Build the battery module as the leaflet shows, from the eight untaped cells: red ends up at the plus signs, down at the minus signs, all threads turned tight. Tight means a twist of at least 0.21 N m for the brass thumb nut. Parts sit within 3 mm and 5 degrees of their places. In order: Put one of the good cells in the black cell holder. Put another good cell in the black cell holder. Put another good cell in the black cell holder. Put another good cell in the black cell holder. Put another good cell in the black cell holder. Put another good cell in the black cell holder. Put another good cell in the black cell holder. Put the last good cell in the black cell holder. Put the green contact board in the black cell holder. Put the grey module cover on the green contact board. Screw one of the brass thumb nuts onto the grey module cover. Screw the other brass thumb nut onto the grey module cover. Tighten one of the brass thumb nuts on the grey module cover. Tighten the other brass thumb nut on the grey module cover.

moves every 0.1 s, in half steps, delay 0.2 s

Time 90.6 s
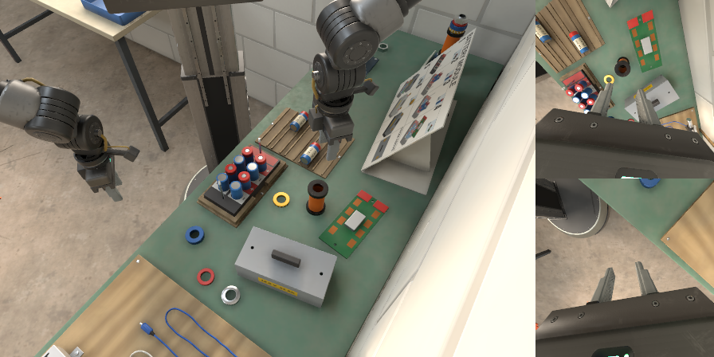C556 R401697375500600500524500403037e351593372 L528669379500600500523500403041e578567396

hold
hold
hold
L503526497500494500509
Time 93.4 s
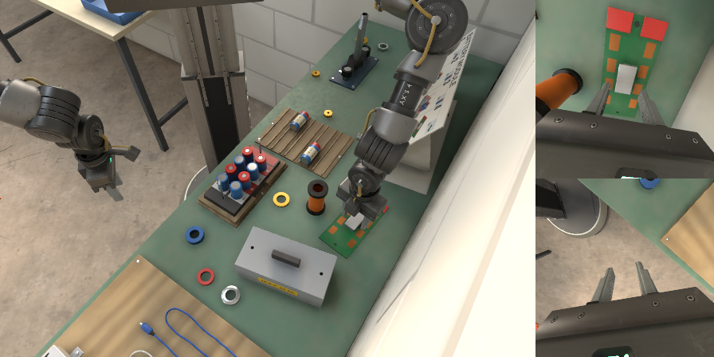C556 R402696375500600500524500403037e351593372 L550725366500600500572500430050e573608399

L507514511500496500500
L513528518500494500500
L512536515
L505534504
L499524502
hold
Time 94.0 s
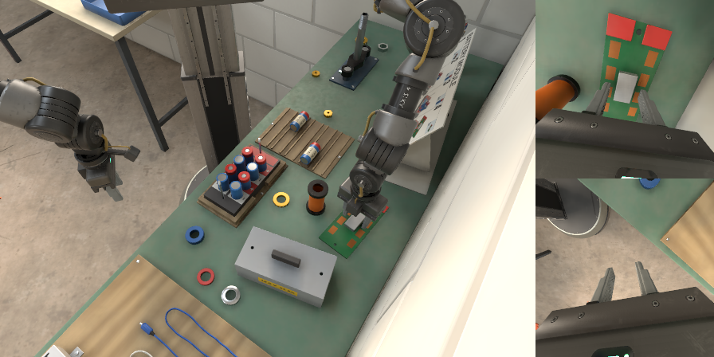C556 R402696375500600500524500403037e351593372 L552730368500600500574500432050e572612400

hold
L500498500499500502460
L502498501499500502460
L502500501500500500460
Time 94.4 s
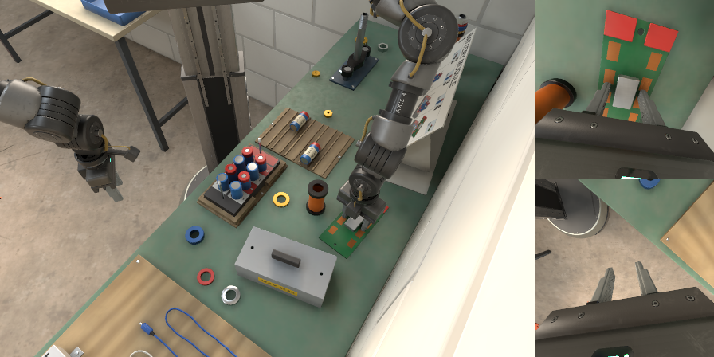C556 R401697375500600500524500403037e351593372 L552732368500600500574500432050e572613400

L500500500500500500466
hold
hold
hold
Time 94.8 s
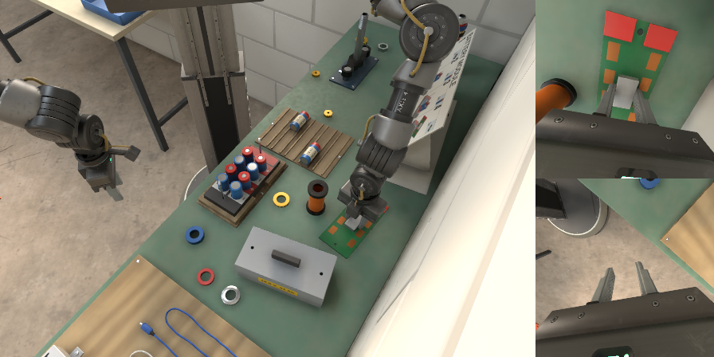C556 R402696375500600500524500403037e351593372 L552732368499600500574500432032e572613400

L499482502
L499460502
L500432500
L496412499
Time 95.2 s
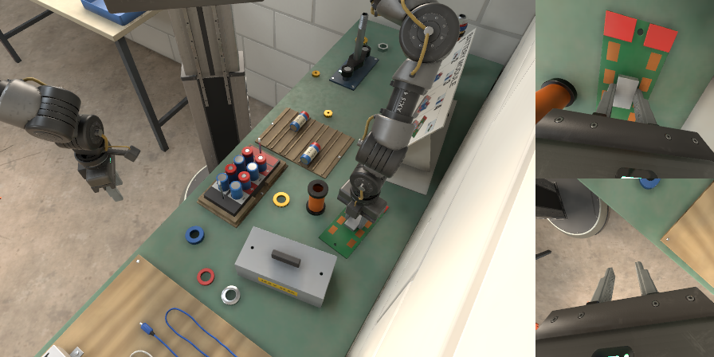C556 R402696375500600500524500403037e351593372 L552730368499600500574500432031e574611401

L485400501500498500500
L471398504
L455400507503496499500e509438488
L441406508503496499500e495442479
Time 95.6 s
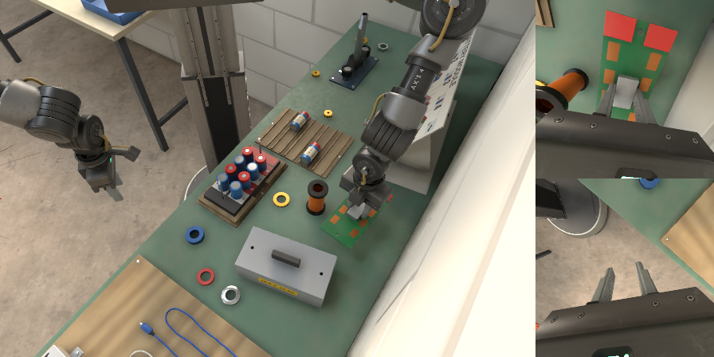C556 R402696375500600500524500403037e351593372 L551715368499600499574500433031e580601402

L424426510502496501500
L406444512502496501500
L394470516500494500500
L389488516
